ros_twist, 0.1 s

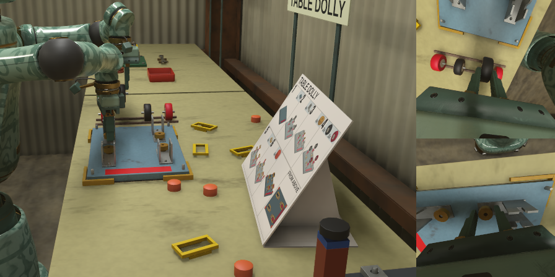R 439 -169 44, -1 0 -100, -14 99 0, 38. L 482 37 135, -1 0 -100, -100 0 1, 22. Base. Camera 458 -1515 495, 18 93 -33, 98 -19 2

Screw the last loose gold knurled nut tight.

right_twist: {linear: {x: 0.008, y: 0.000, z: 0.006}, angular: {x: 0.00, y: 0.00, z: -0.54}}
right_gripper: {position: 0.000}
left_twist: {linear: {x: 0.000, y: 0.000, z: 0.000}, angular: {x: 0.00, y: 0.00, z: 0.00}}
left_gripper: {position: 0.000}
cmd_vel: {linear: {x: 0.000, y: 0.000}, angular: {z: 0.00}}
